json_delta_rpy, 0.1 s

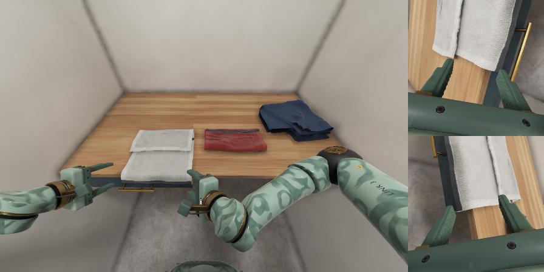R 373 43 887, 67 53 -53, 62 0 78, 66. L 403 337 883, 72 -26 -64, -66 0 -75, 66. Base. Head 0 46. Camera 167 0 1325, 70 0 -72, 0 -100 0

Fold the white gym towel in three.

{"right": {"position": {"x": 2.7, "y": 0.3, "z": -7.9}, "rotation": {"roll": -0.3, "pitch": -3.6, "yaw": -0.2}}, "left": {"position": {"x": -0.4, "y": 1.8, "z": -7.1}, "rotation": {"roll": -0.2, "pitch": -4.1, "yaw": 0.1}}}
